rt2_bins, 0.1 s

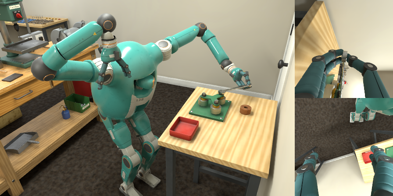R 279 -299 1161, 0 0 -100, 0 100 0, 126, tips 0 -75 146, 12 74 147, -12 74 147. L 563 427 940, 86 -48 -14, 13 -6 99, 0, tips 0 8 144, 12 -8 146, -12 -9 146. Base. Camera 1034 -833 1591, -63 60 -50, 71 70 -5

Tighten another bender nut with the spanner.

0 128 128 128 128 128 128 0 128 128 128 128 128 128 128 128 128 132 126 128 127 128 125 255 128 128 128 128 128 128 128 128 128 128 128 128
